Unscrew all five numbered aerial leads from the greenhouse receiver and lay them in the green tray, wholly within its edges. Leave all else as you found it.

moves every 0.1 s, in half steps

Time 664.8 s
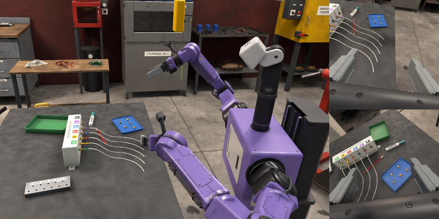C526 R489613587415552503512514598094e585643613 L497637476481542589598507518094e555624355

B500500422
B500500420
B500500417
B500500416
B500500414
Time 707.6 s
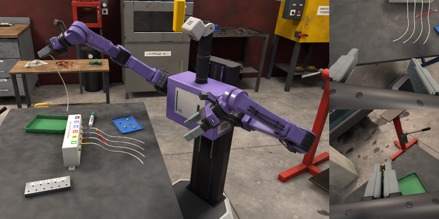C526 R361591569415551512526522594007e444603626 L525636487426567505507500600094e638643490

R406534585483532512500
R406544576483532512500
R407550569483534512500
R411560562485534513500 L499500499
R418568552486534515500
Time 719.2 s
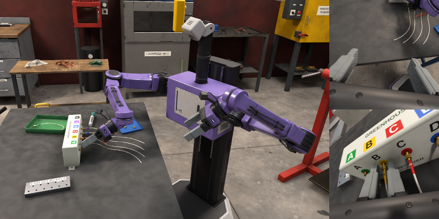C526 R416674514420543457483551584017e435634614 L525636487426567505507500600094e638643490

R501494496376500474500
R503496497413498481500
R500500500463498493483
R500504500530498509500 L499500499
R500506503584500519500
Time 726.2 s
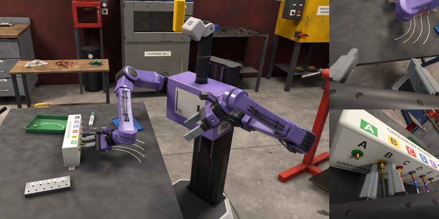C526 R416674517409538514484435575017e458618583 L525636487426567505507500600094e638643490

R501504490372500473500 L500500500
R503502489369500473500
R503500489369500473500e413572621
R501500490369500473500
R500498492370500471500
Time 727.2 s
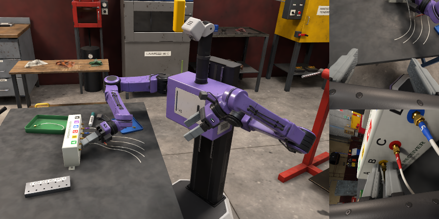C526 R416673514424527441489584552008e432646625 L525636487426567505507500600094e638643490

R499506504591500520500
R500506506625500528500 L501500499
R500506508638498529500
R499506510640498530500
R500504511640498530500 L500500500
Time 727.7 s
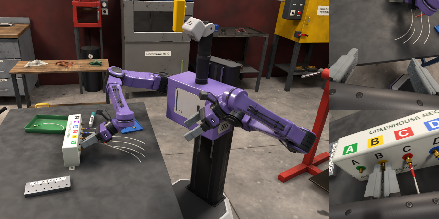C526 R416674515415550482479500598007e438627606 L525636487426567505507500600094e638643490

R502502513638500529500
R502500513639500527500
R503496514639500527500
R505494513629500526500
R506494511588500517500
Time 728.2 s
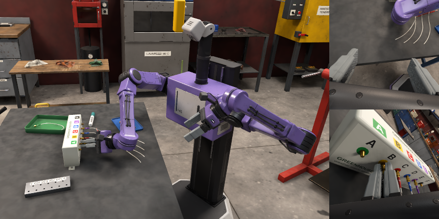C526 R416673517406523525490412546007e463619579 L525636486426567505507500600094e638643490

R506496508543502507500
hold
hold
R499502499
hold
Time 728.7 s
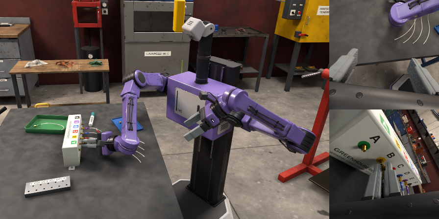C526 R417673518406519528492407537007e467620575 L525636487426567505507500600094e638643490

R501500499 L500500500
R511496503489500497500
R518490504474500495500
R516476504464502491500
R509464503460504490500
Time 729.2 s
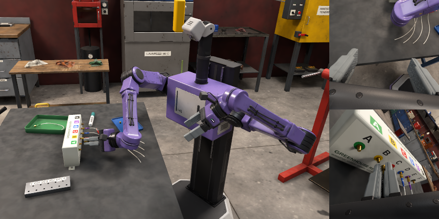C526 R420670518407527524489415551007e465617578 L525636487426567505507500600094e638643490

R501456501459504488500
R497456500460504487500
R494454500459504486500
R492452503459504486500
R485448510459504486500 L499500501
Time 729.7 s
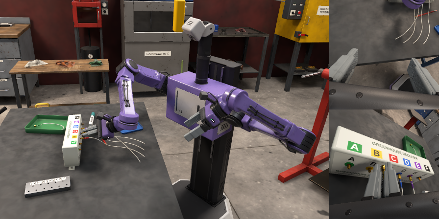C526 R419660518411543516483437576007e458611587 L525636487426567505507500600094e638643490

R476444516460504487500
R465438525460506484500
R456430532461506483500e450492582
R449426540461504480500
R445424541461504480500
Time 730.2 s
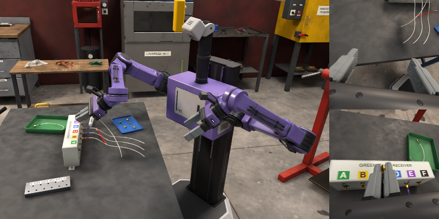C526 R410645525419558503479467592007e448608604 L525636487426567505507500600094e638643490

R443424540463504481500
R447428538464504483500
R464450527474502489500
R483476512
L501500499
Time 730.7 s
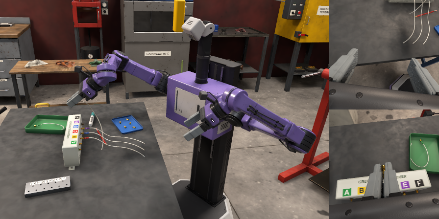C526 R401633531425565492479488597007e442608619 L525636487426567505507500600094e638643490

hold
L501500499
hold
R499500504
R497480503 L499500501
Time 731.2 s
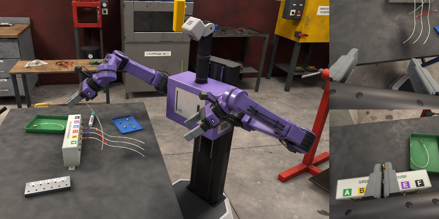C526 R401633531424565492479488597007e442608618 L525636487426567505507500600094e638643490

R492436506494502503500
R489396509490504505500 L500500500
R484374517486504506500
R477372528486506506500
R466376536487510507500
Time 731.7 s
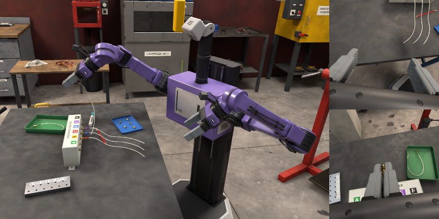C526 R398609534422562489483495598007e446602620 L525636487426567505507500600094e638643490

R455388548486516509500
R445402561486520509500
R433420574485524508500
R422440586485526508500
R413462592483528509500
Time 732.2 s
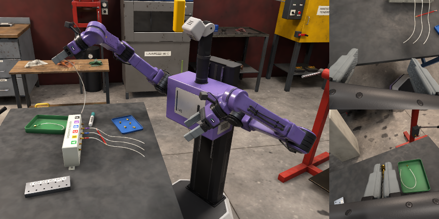C526 R383590550417556496500506600007e449597623 L525636487426567505507500600094e638643490

R408482595483530509500
R404496596482532508500
R404508590483534506500
R402518586483534509500
R402528583483534512500
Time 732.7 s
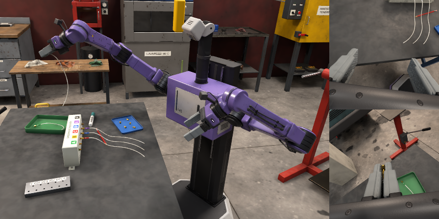C526 R361590571415552510524521595007e445601629 L525636487426567505507500600094e638643490

R402538581483534512500
R400546576482536513500
R403554568482536513500
R408564556482536513500
R419572545485534513500 L500500500
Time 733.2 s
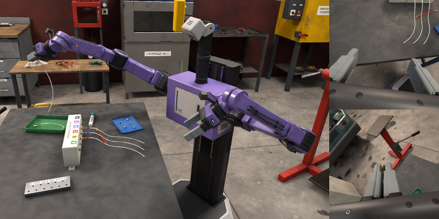C526 R339602587416546528547537581007e440609628 L525636487426567505507500600094e638643490

R434580532489530512500
R457584517493524507500
R479586502496516502500
R503588489500510494500
R523592475502502486500e488530510
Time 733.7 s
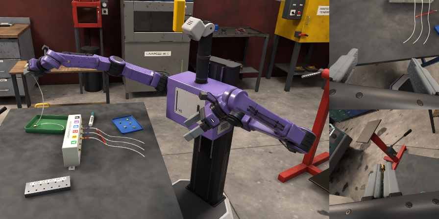C526 R333622589420546538557541571007e437617622 L525636487426567505507500600094e638643490

R537598464505494480500
R543604455508486477500
R541610454509478476500
R533616454511472474500
R523622458511468474500
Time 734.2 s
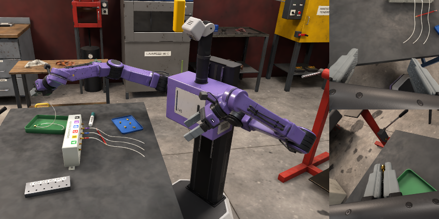C526 R341646579424557531552525582007e434623627 L525636487426567505507500600094e638643490

R507624463511466474500
R498622468512464476500
R494618472513462477500
R495610479515462478500
R500602486518464481500
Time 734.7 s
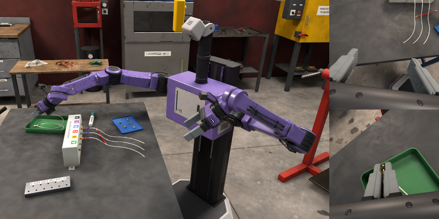C526 R341673572429568517530508595007e432633629 L525636487426567505507500600094e638643490

R503582491517470485500
R503548494511482491500
R500518497504492496515
hold
R500498500500500500500
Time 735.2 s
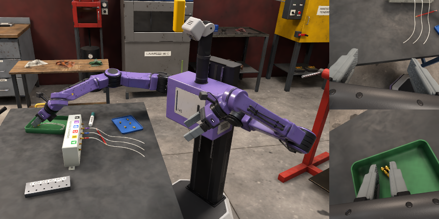C526 R341682571431571514520500598022e432637629 L525636487426567505507500600094e638643490

hold
hold
hold
hold
hold
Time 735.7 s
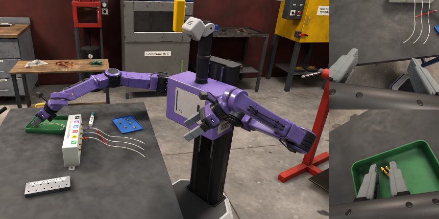C526 R341682571431571514520500598022e432636629 L525636487426567505507500600094e638643490

R510470501
R517440502499498501503
R527418509496494502503
R534416516490488502500
R542418523484482502500
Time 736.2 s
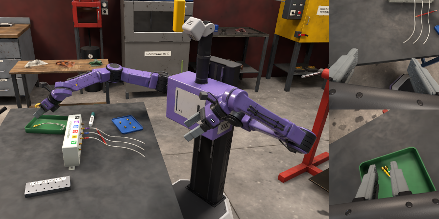C526 R346668573429570508515504599025e432631636 L525636487426567505507500600094e638643490

R547418526482476502500
R557418524479474505500
R568418515476474505500
R583430491476478505500
R595448466476482505500 L501500499
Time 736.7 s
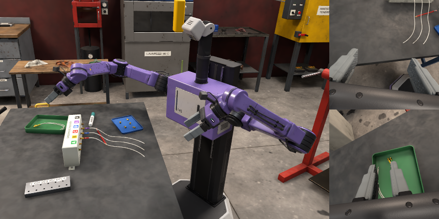C526 R361650575427566482496521598025e437630658 L525636487426567505507500600094e638643490

R600472441476488505500e508510524
R600490426477494503500e500506503
R598502419479498502500e494502486
R597504418479498502500 L499500501
R597506418480498503500
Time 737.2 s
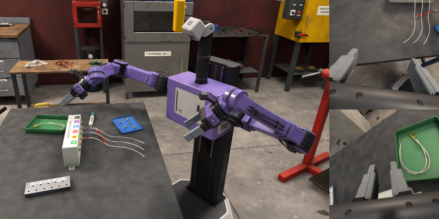C526 R384648559426560468491538592025e437631658 L525636487426567505507500600094e638643490

R597504418480500503500
R598506419480500503500
R597506418480500503500
R595512419479498502500
R593522422477498503500 L501500499
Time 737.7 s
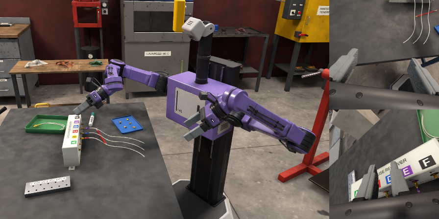C526 R406650540425552459490552585025e434628647 L525636487426567505507500600094e638643490

R579546437473498505500
R562568454469498507500e489536465
R540584475466498507500
R525584488469498507500
R514560497479500505500 L499498501
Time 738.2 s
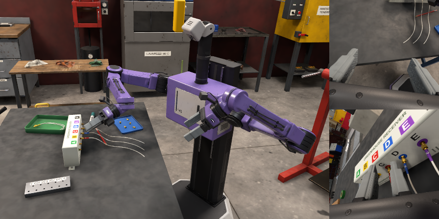C526 R417666532423537448486569571025e432635639 L525636487426567505507500600094e638643490

hold
hold
hold
hold
R491512486484498496500
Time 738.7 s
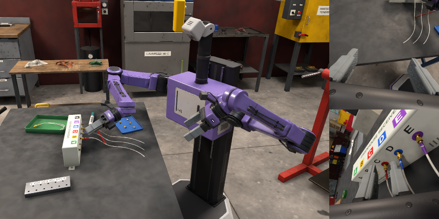C526 R418668532423535447486571569025e432637639 L525636487426567505507500600094e638643490

R484524474469498492497
R481532465462498491500
R483526465466498492500
R488518475479500496500
R494510486489500497478
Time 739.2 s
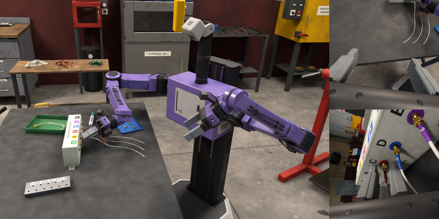C526 R414673525424526440490586550009e431643638 L525636487426567505507500600094e638643490

hold
R498500493
hold
R500502494509498503500
R498504496546498510500
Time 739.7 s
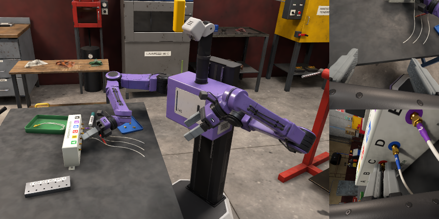C526 R414673525424527440489585552007e431644637 L525636487426567505507500600094e638643490

R497506497588498520500
R497508500618500526500
R497508503630498529500
R496506504631498527500
R495506509631498527500
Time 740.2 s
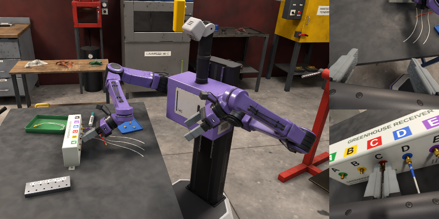C526 R414674526416550479480507598007e435626618 L526636487426567505507500600094e638643490

R495504509631498527500
R493502510632498526500
R495500511632500526500
R493498510622500525500 L496500502
R495496509584500516500
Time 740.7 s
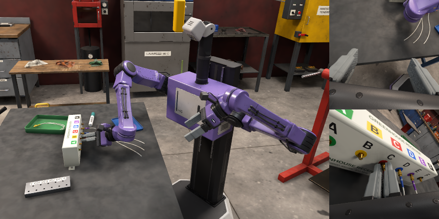C526 R414673527407532519487424563007e455613589 L526636487426567505507500600094e638643490

R496498507534500505510
R495502506467500491500
R496506502413500481500
R500506497382500474500
R503504491373500471500
